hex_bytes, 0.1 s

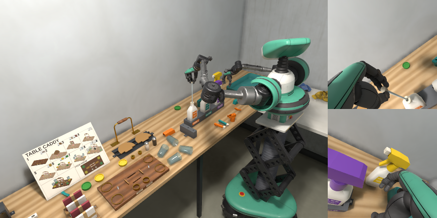R 474 897 1800, 0 100 0, -40 0 92, 55, tips 14 11 124, 23 82 126, 6 82 125, -10 40 66, -21 39 60. L 154 728 1535, 0 100 2, 67 1 -74, 6, tips 15 -36 124, 24 -57 125, 5 -58 125, -10 -43 56, -22 -41 51. Base. Camera 1100, -4 52 85, 100 7 0

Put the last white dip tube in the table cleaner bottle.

8008008008008008006AF8008008008008008008008008008008008008008008007FE80588B800800800FFF800800800800800800800800800800800800800800800800800800
